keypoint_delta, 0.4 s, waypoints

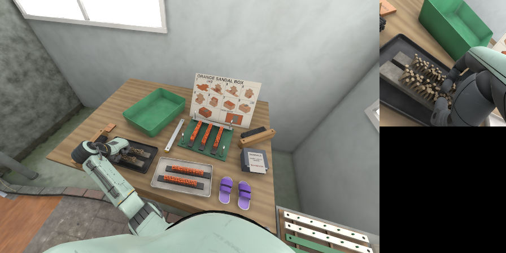R -363 720 439, 3 100 1, 33 -2 94, 6, tips 23 39 129, 24 73 131, 8 54 75, -14 52 68. Base. Head 28 48. Camera 784, 0 74 67, 100 0 0

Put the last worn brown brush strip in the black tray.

R503523501500499505494499495t502513493i502488494m500500500r500500500 B500500500
